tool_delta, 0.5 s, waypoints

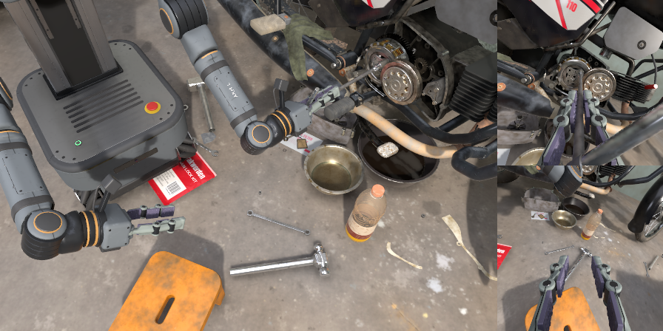R -169 709 364, 77 50 39, 58 -32 -75, 36. L 189 697 695, 80 -1 61, 52 -49 -70, 9. Camera 1109, -1 82 57, 100 2 0

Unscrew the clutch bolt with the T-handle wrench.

R499500500 L494510500496495477491
